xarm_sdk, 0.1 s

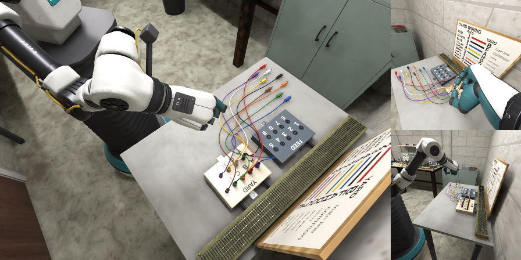R 613 -223 295, 8 47 -88, 100 -2 8, 5, tips 18 33 107, 18 62 108, 6 44 74, -10 41 66, -22 39 59. Base. Camera 694 -487 694, -19 44 -88, 95 32 -5
arm.set_servo_cartesian([613.4, -223.4, 295.1, 174.6, -28.2, 91.2])
arm.set_gripper_position(44)
arm.move_thumb(17.6, 32.5, 106.7)
arm.move_index(17.8, 61.5, 108.1)
arm.move_middle(6.4, 43.5, 74.0)
arm.move_ring(-10.2, 40.5, 66.1)
arm.move_little(-21.7, 39.4, 59.4)
base.move(0.0, 0.0, 0.0)

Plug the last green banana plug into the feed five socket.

arm.set_servo_cartesian([613.3, -222.5, 295.2, 174.6, -28.2, 91.1])
arm.set_gripper_position(47)
arm.move_thumb(17.6, 31.8, 107.1)
arm.move_index(17.8, 61.6, 108.2)
arm.move_middle(6.2, 44.0, 73.9)
arm.move_ring(-10.3, 40.9, 66.0)
arm.move_little(-21.4, 39.1, 59.3)
base.move(18.1, 52.4, -2.3)
